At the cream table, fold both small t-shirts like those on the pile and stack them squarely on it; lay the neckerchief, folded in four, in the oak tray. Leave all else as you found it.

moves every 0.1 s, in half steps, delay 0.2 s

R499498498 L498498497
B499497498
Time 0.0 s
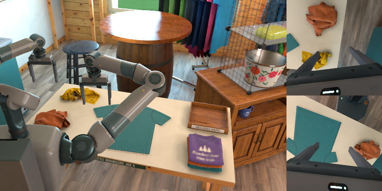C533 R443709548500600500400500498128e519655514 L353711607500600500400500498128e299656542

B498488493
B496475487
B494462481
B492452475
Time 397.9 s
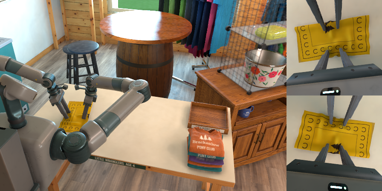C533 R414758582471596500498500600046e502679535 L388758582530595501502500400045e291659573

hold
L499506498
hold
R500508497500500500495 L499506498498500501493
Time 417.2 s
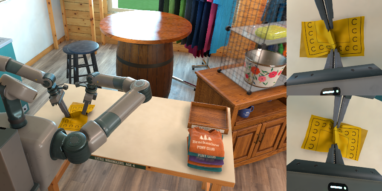C533 R413753582468595500499500600003e503678533 L388758581530596500501500400004e290659573

R506486498 L498470497500500497500
R504490499 L499476498
R503492500 L499482498
hold
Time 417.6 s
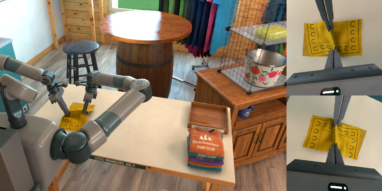C533 R414751582469595499498500600003e503677533 L388753581530595500501500400003e289658572

L499494498
L499496498
hold
hold
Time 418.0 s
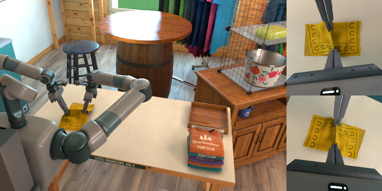C533 R414750582469595499498500600003e503677533 L388752581531595500501500400003e288657571

hold
R500492497 L500490497
R500482497 L500482497
R500470497 L502468499
R500462497500502500500 L500460500
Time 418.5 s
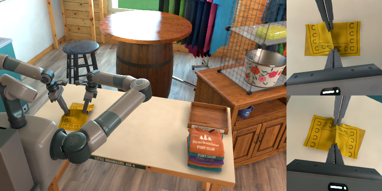C533 R414750582469595499498500600003e503677533 L388751581531595500501500400003e288657571

R499456496 L500452500
R499454496 L500450500e496478488
R500452497 L500450497502500499500
R500454497 L500452497
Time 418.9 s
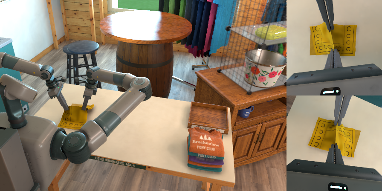C533 R414744582469595500499500600003e503674532 L388744582531595500501500400003e287655570

R500454497e495476496 L500452497
R499452498e494472495 L499450498
R499450498 L500450500
R500450497 L499450498
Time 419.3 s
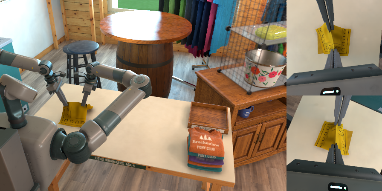C533 R414736582469595500499500600003e503670531 L388736582531595501501500400003e286651567

R500450497 L500450497
R500452497 L500452497
R500452500500502500500 L502452499
R500454500500504500500 L500454500500502500500
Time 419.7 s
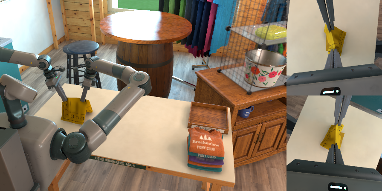C533 R414727582469595500499500600003e502665530 L388727582531595501502500400003e285648565

R503456500500506500500 L502456503500506500500e504488495
R505456504500508500500 L503458508500508500500
R508456507500510500500 L508456514500510500500
R510458510500510500500 L511456517500510500500
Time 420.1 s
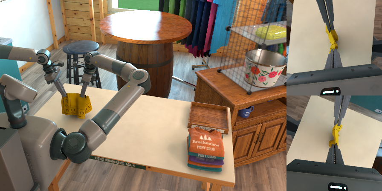C533 R414719582468595500501500600003e501662529 L388719582532595500500500400003e285645563

R513460513500510500500 L513458523500510500500
R514460515500510500500 L514462525500510500500
R513468513502508499500 L513468523500508500500
R510474510502506499500 L509476518500506500500
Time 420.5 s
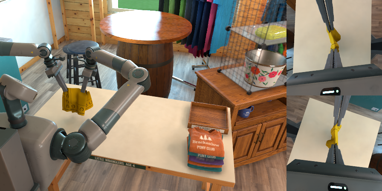C533 R416712584468595502507500600003e501658528 L390712586532595498494500400003e287644564

L506484511
L502492503
hold
hold
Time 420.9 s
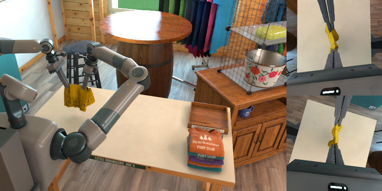C533 R417708586469595504510500599003e501656527 L392708589531595496490499400003e290644565

hold
hold
hold
hold
